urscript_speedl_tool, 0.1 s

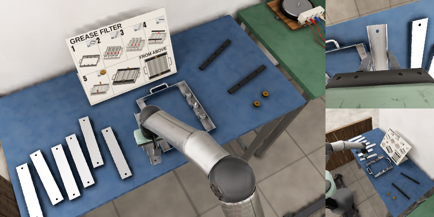R -12 1044 451, -2 100 0, -94 -1 -33, 39. Base. Camera 1113, 3 86 51, 100 -3 0

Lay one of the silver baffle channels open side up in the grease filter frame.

speedl(in_tool([-0.219, -0.053, -0.020, -0.16, -0.09, 1.42]), a=5)
rq_move(255)
set_base([0.000, 0.000, 0.00])
